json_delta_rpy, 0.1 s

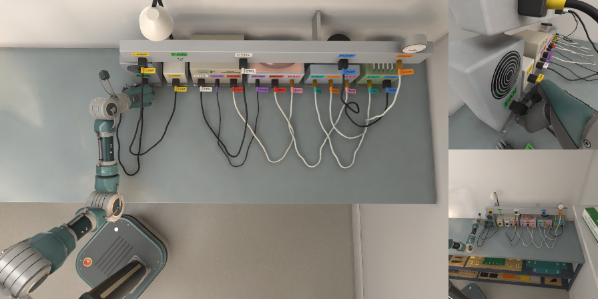R 288 -736 892, 39 -35 -85, -67 -74 0, 10, tips 16 29 124, 15 64 125, 7 45 62, -10 43 55, -22 42 51. Base. Camera -196 -616 2125, 8 -11 -99, -76 -65 0

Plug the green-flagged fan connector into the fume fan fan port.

{"arm": {"grip": 0.00}}
